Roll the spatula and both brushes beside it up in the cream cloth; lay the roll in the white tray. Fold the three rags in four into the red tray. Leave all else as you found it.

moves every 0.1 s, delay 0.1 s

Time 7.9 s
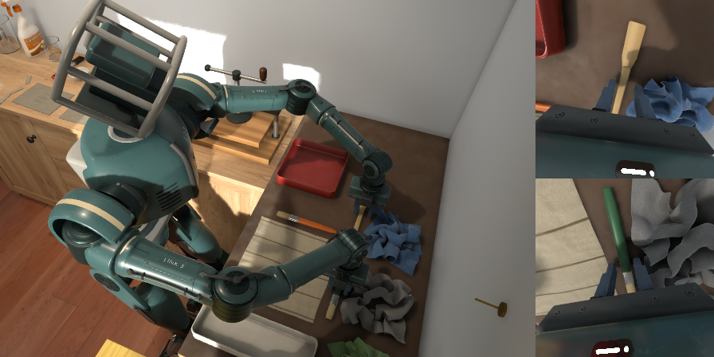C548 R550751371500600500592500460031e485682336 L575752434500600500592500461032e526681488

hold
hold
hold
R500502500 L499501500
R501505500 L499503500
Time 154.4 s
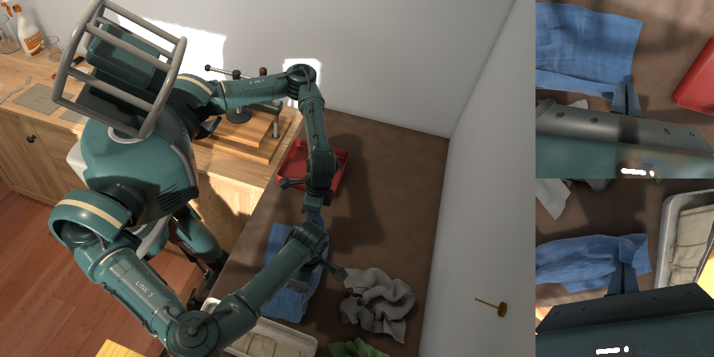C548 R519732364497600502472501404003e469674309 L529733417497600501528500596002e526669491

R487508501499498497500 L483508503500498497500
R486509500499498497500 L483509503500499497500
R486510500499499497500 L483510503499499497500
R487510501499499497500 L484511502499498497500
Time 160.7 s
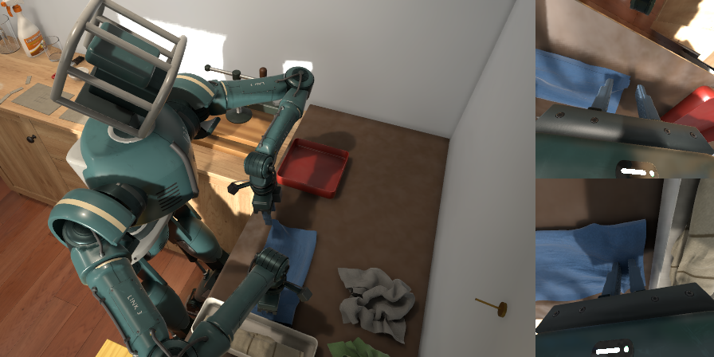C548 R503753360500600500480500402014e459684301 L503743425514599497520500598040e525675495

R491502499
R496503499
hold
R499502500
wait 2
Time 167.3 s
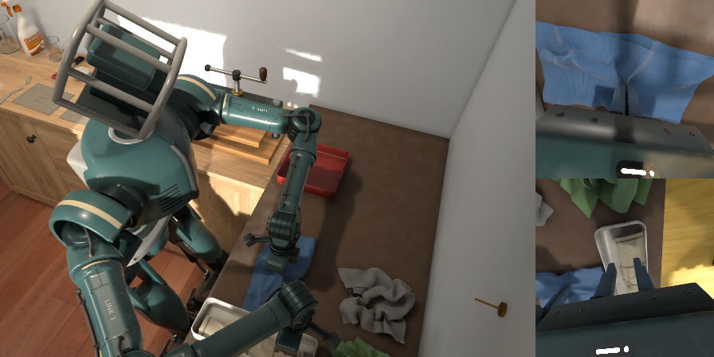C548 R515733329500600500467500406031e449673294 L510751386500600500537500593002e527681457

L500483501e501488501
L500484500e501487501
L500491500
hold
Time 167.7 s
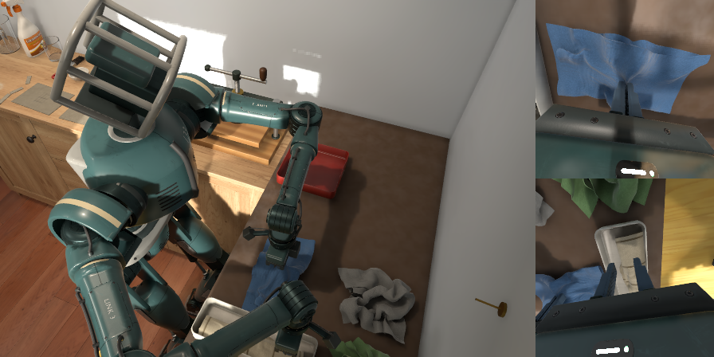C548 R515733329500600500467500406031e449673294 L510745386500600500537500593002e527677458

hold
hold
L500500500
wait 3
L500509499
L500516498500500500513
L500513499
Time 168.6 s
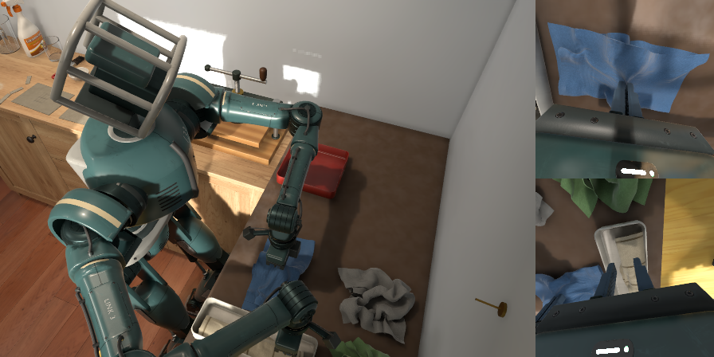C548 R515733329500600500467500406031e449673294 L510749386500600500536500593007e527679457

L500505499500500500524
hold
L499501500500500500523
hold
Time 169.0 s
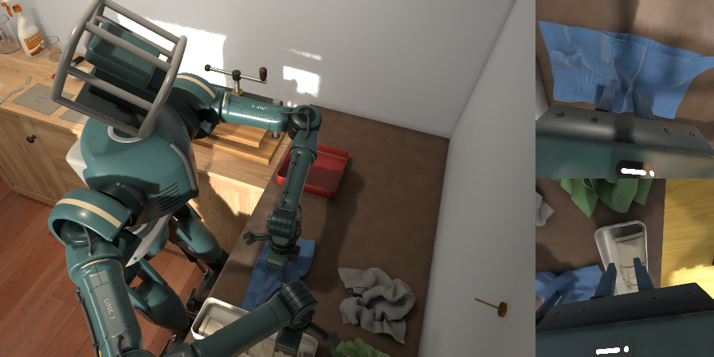C548 R515733329500600500467500406031e449673294 L510750385500600500536500593040e527680457

L500501500500500500522
L501501500
L500502500
L500504500
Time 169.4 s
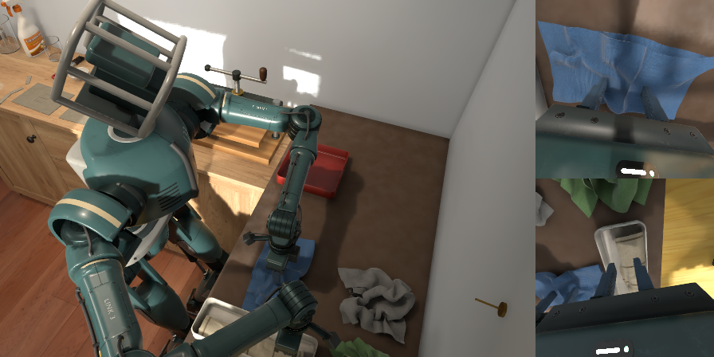C548 R515733329500600500467500406031e449673294 L510751386500600500536500593062e527680457

L500507500
L500508500
L500508500
L500508500
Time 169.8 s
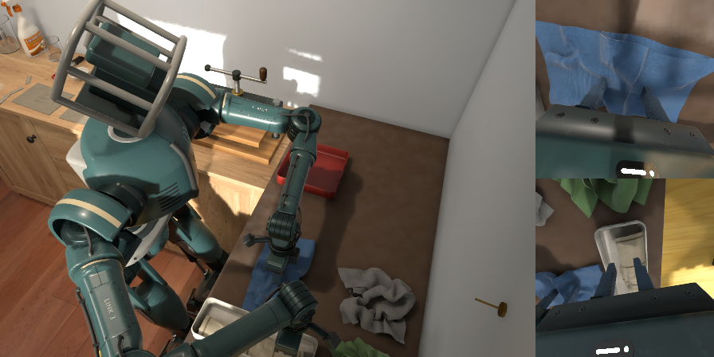C548 R515733329500600500467500406031e449673294 L510753386500600500536500593062e527682457

L500507500
hold
hold
L500504500501500500490
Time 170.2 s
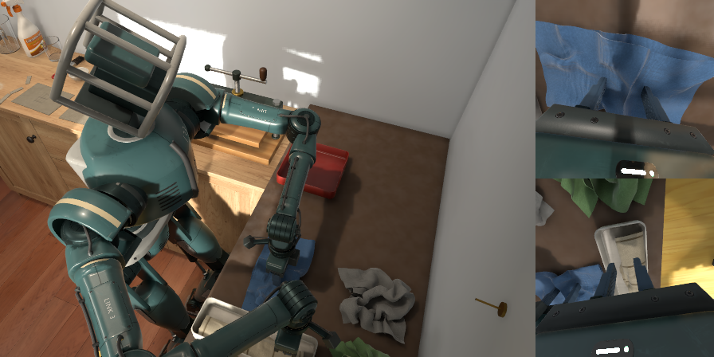C548 R515733329500600500467500406031e449673294 L510755386500600499536501593061e527683457

L500504500501500500490
L500503501501500500495
L501503502501500499503
L500504502501500499493
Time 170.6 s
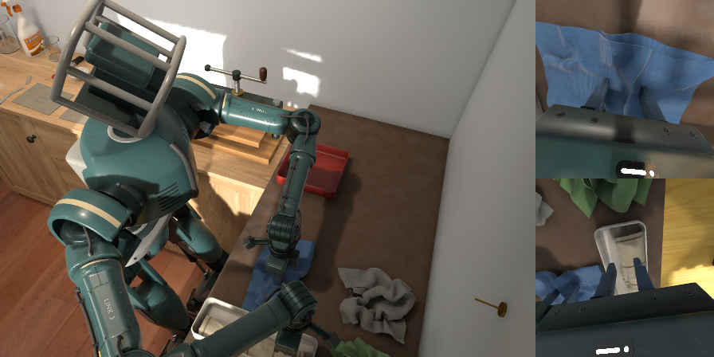C548 R515733329500600500467500406031e449673294 L510755385500600499536501593054e527683457

L500504501501500500490
L500504501501500500495
L501503502501500500503
L501503502501500500493
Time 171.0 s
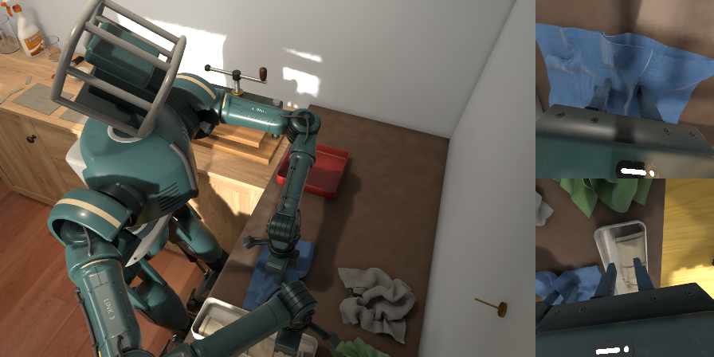C548 R515733329500600500467500406031e449673294 L510755385500600499537501593048e527683457

L500504501501499500490
hold
L500503501501500500503
L500503501501500500496
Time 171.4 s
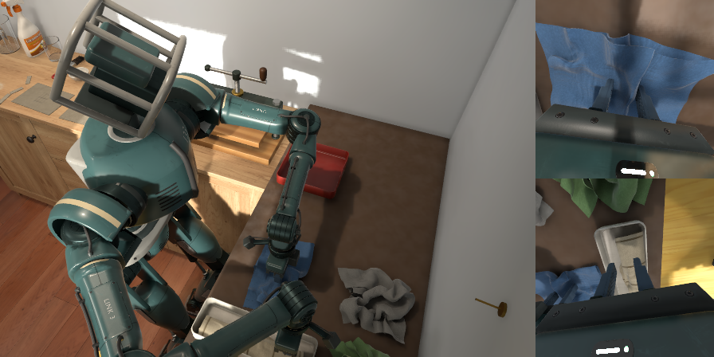C548 R515733329500600500467500406031e449673294 L510755385500600499536501593038e527683457

L500501501
L500498501501500499490
L500495501
L500493500500500500500
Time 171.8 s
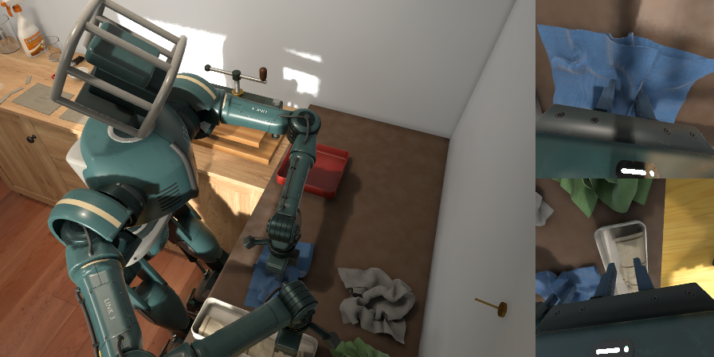C548 R515733329500600500467500406031e449673294 L510754386500600500536500593030e527682457

hold
hold
L500500501500500500493
hold
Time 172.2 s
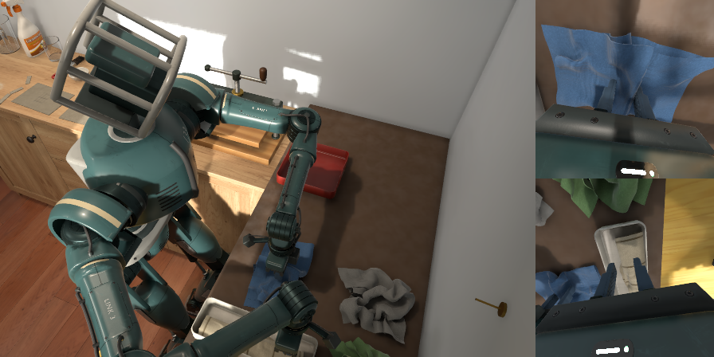C548 R515733329500600500467500406031e449673294 L510753386500600500536500593023e527682457

hold
L501500500500500500494
hold
L500500500
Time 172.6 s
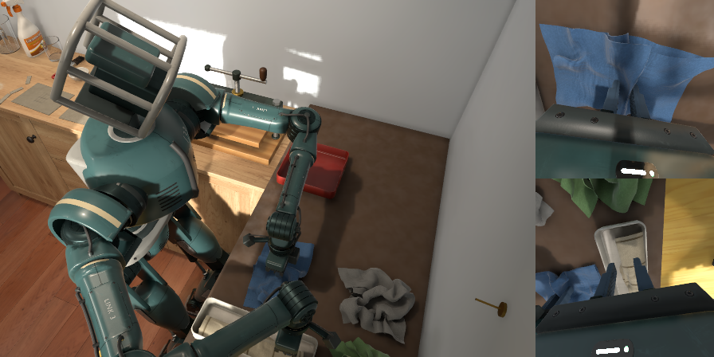C548 R515733329500600500467500406031e449673294 L510753386500600500536500593017e527682457

L500500500500500500492
hold
hold
hold
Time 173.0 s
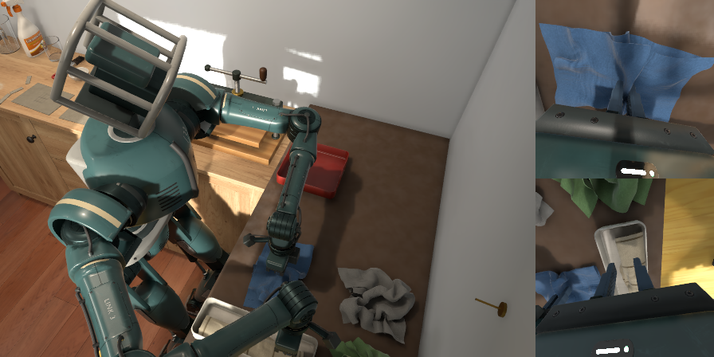C548 R515733329500600500467500406031e449673294 L510753386500600500536500593008e527682457

L500500500500500500495
hold
hold
hold
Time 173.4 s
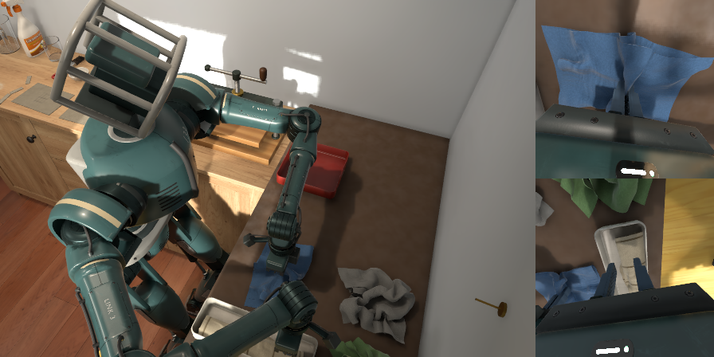C548 R515733329500600500467500406031e449673294 L510752386500600500536500593004e527682457

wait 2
R500498500 L500499500
R500492500e499492500 L500493499e500491499
R500485500e499484500 L500485500e500482499
R500478500e499478500 L499478500e500477499
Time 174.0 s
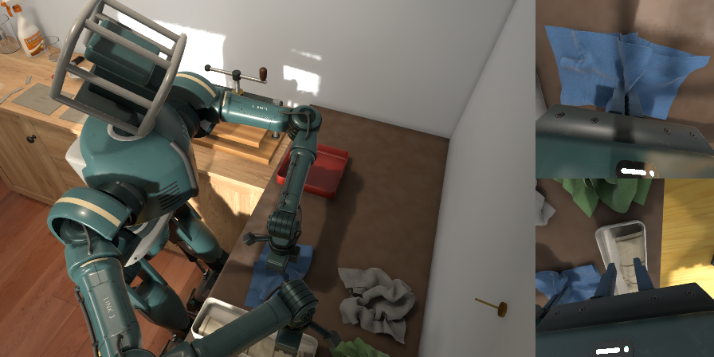C548 R515728329500600500467500406031e449669294 L510748386500600500536500593004e527678457

R500474500e499476500 L499474500e500476500
R500473500e499475500 L500473500e500475500
R500476501e499477500 L500476500e500476500
R500478501e500478500 L500477500e500478500
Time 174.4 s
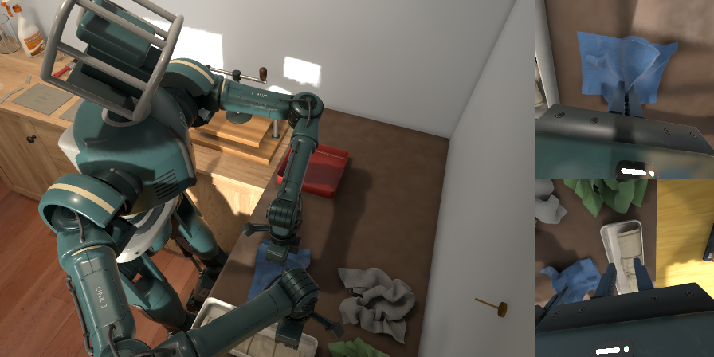C548 R515718329500600500467500406031e449659294 L510738386500600500536500593004e527667457

R500478500e500478500 L500478500e500478500
R500479500e499479500 L500479500e500479500
R500482500e499480500 L500482500e500480499
R500490500e500485500 L500489500e499485499
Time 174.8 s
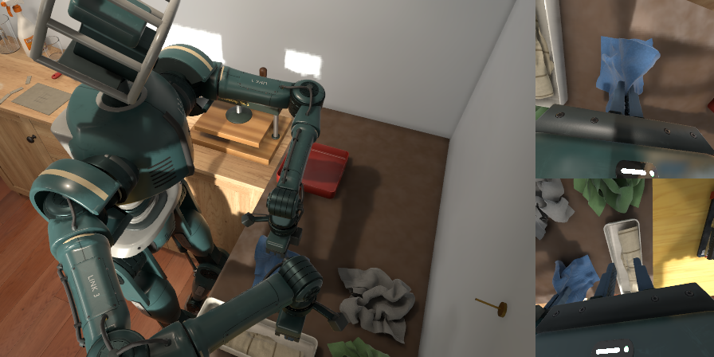C548 R515708329500600500467500406031e449650294 L510728386500600500536500593004e527658457

hold
hold
hold
hold
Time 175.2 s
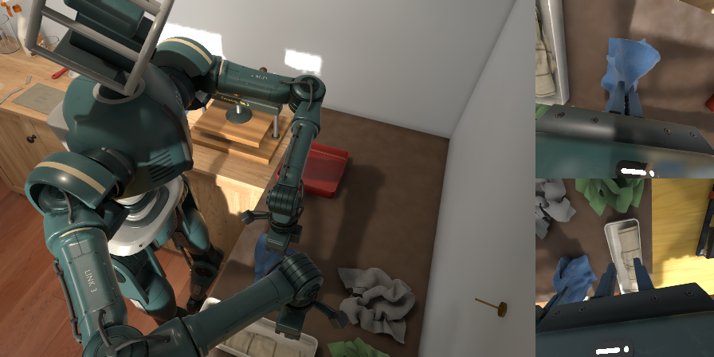C548 R515708329500600500467500406031e449648294 L510728386500600500536500593004e527656457

hold
R500499500
L502497505
L505491516
L508487527
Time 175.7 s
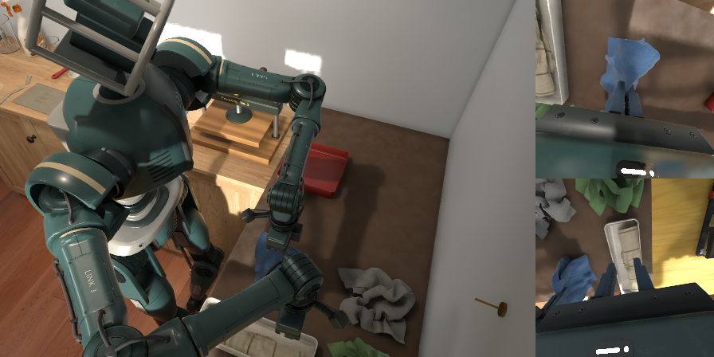C548 R515708329500600500467500406031e449648294 L511726389500600500536500593004e527655460

L510487534500501500500
L511490537
L512493538
L512495538
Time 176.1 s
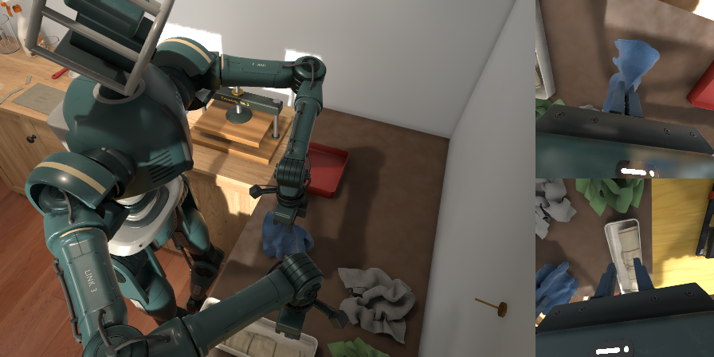C548 R515708329500600500467500406031e449648294 L516722404500600499537500593004e528652477

L512497539e494493538
L511498539501501501500e492493537
L511499539e490494536
Re500498500 L512500538
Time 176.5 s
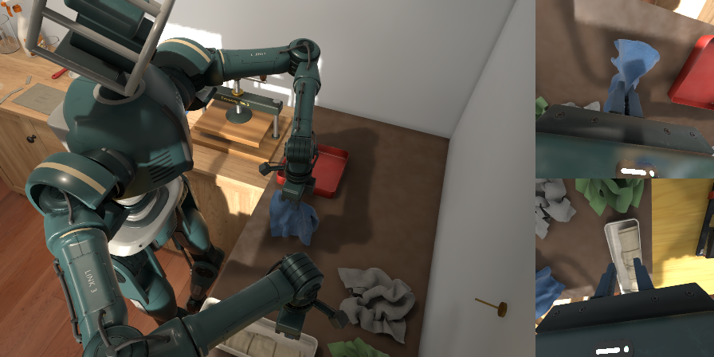C548 R515708329500600500467500406031e449649294 L522721421500600500538500593004e525649494

L512500537
L511500536
L510503536
L511502534
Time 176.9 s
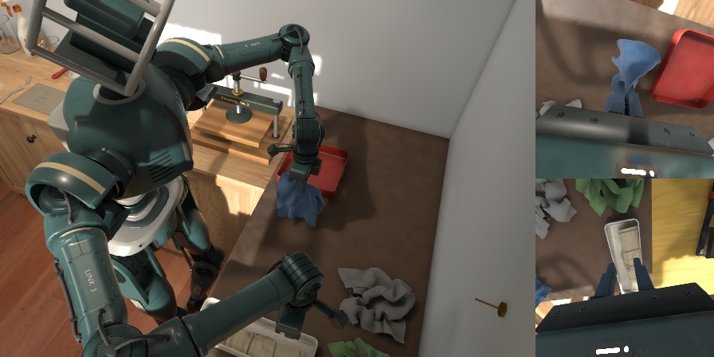C548 R515708329500600500467500406031e449648294 L527721437500600500538500593004e518648509

L511502533
L510503530
L509504527500500500500
L508505525498500501500
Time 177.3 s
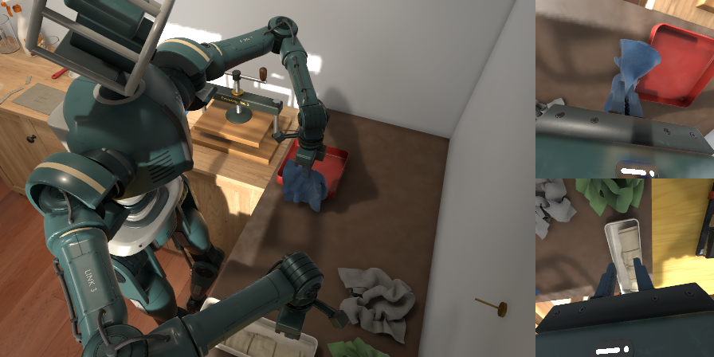C548 R515708329500600500467500406031e449648294 L531722450500600500538500593004e511649520

L507507523496500502500
L507509522494500502500
L507510522493500502500
L506510521493500503500
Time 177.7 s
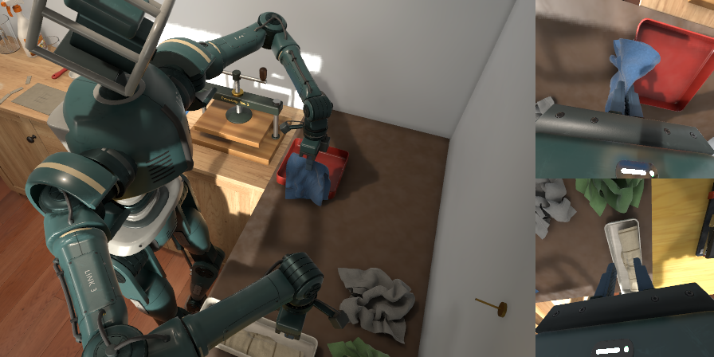C548 R515708329500600500467500406031e449648294 L535726460497600491537509592004e503650528

L506511521493500503500
L507513520493500502500
L506514520493500502500
L505511517495500502500
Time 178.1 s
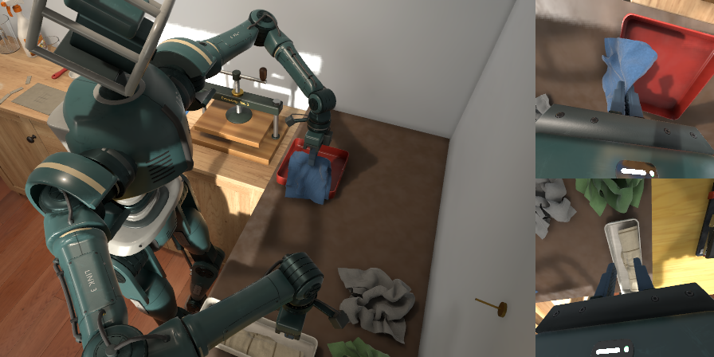C548 R515708329500600500467500406031e449648294 L538731469493598481537520591004e496651533

L503506509497500501500
hold
hold
hold
hold
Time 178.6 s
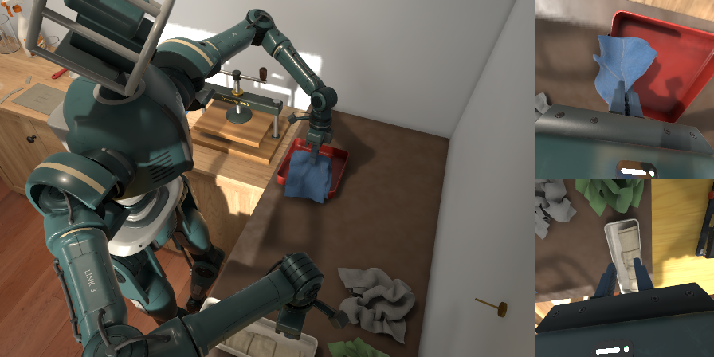C548 R515708329500600500467500406031e449648294 L538733471492597479537523590004e495651534

hold
L502505506498501501500
L504510513496501502500
L504513516495500502500
L505513515495499501500
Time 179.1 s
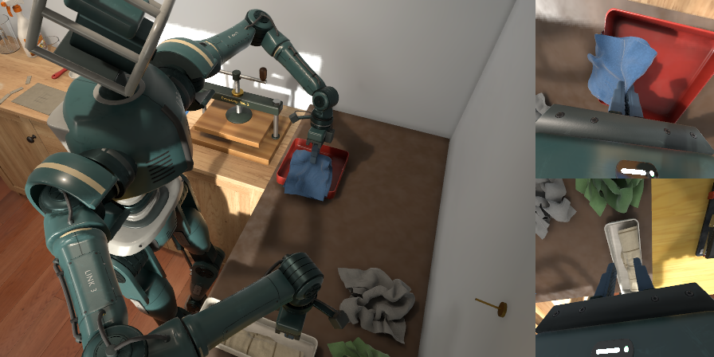C548 R515708329500600500467500406031e449648294 L540736476490596474537528589004e494652535

L505512515495500501500
L505512515495500502500
L504512515495500502500
L504512515495500502500
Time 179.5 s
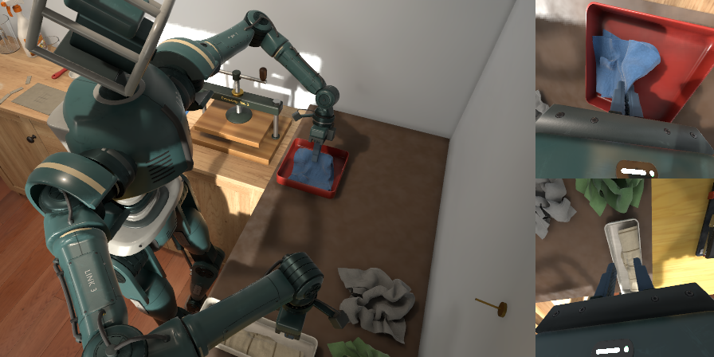C548 R515708329500600500467500406031e449648294 L542742482488594467535535587004e494653535

L505511515495500502500
L505511514494500502500
L505512515494500501500
L505511514495500501500
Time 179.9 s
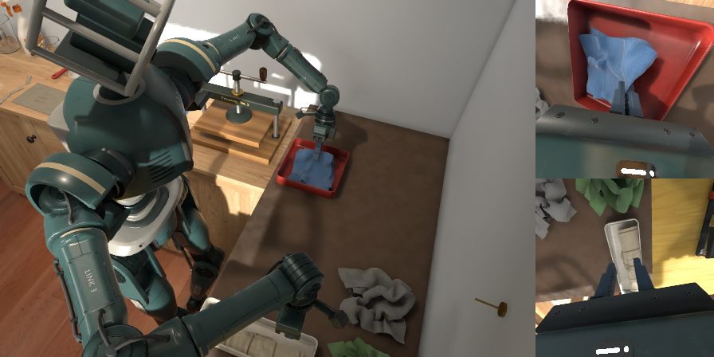C548 R515708329500600500467500406031e449648294 L545748490486590459534544583004e494655534

L503506509
hold
hold
hold
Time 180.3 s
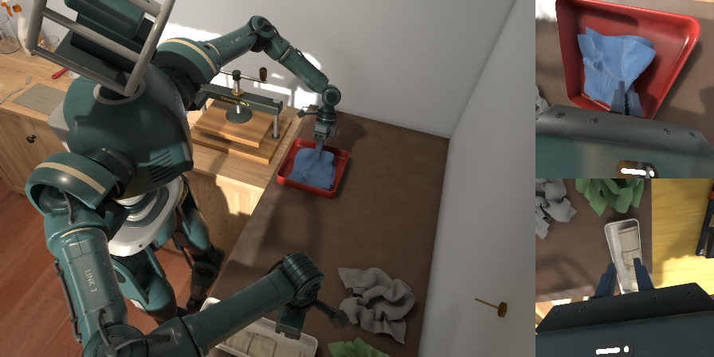C548 R515708329500600500467500406031e449648294 L545749491485589458534545583004e495656534

L501502503497500501500
L502503506494500502510
L502502505496500502506
L501500502499500501509
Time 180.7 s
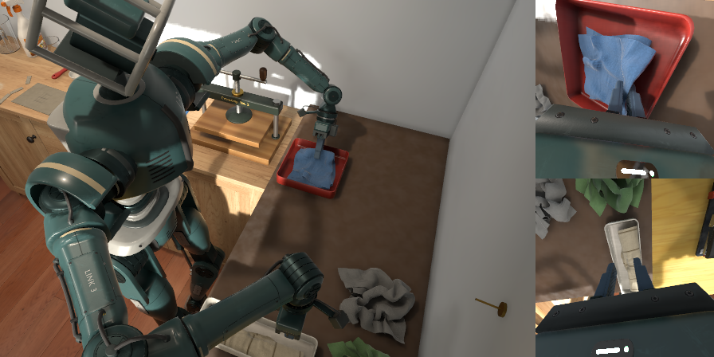C548 R515708329500600500467500406031e449648294 L546749493483587453533550580012e496658533

L500498501
L500498501500500500514
L501499501
L501498502
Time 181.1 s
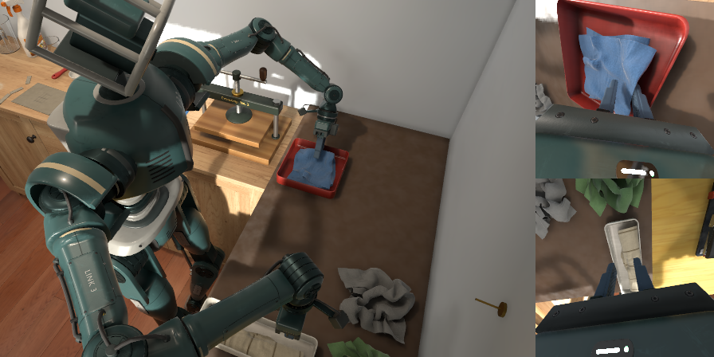C548 R515708329500600500467500406031e449648294 L546749494483587453533550580026e496657533

L503491506
L504483511
L504479512
L504479509502500499500
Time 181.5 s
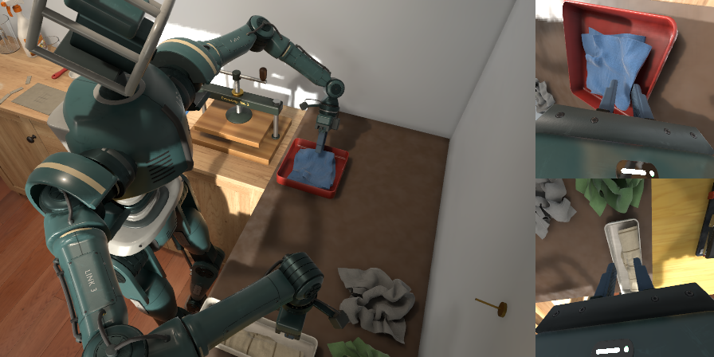C548 R515708329500600500467500406031e449648294 L548742498483587453533550580026e494655534

L504480504507500498500
L503483501512500496500
L503485497514500495500
L503486494514500495500
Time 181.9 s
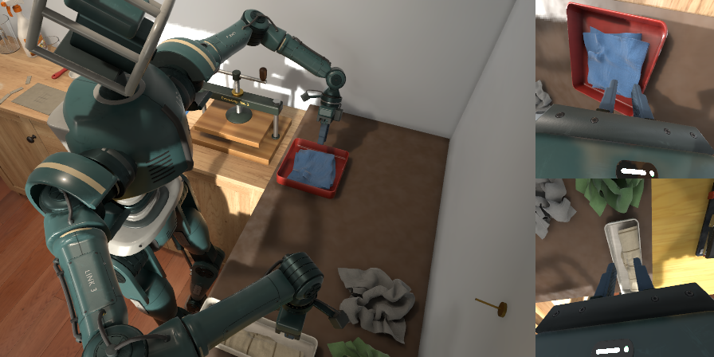C548 R515708329500600500467500406031e449648294 L549735498488593467535536586026e491652537

L503488490514500495500
L503489489513500496500e506495498
L502493492509500497500
hold
